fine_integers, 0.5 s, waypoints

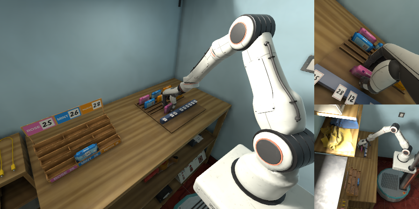R 693 -110 853, 0 0 -100, 99 16 0, 19, tips 21 39 177, 34 79 178, 9 80 178, -14 57 93, -30 56 84. Base. Camera 56 459 1493, 65 -48 -59, -57 -82 4
69288,-10969,85320,20264,23929,0,1875,2140,3931,17697,3400,7870,17798,887,8002,17804,-1387,5702,9326,-3019,5560,8414,0,0,0

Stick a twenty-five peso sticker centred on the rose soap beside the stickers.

69298,-10965,85318,20261,23931,4,299,2237,5290,17415,3300,7270,17598,887,7502,17504,-1373,5699,8511,-2872,5690,7706,-6,24,0
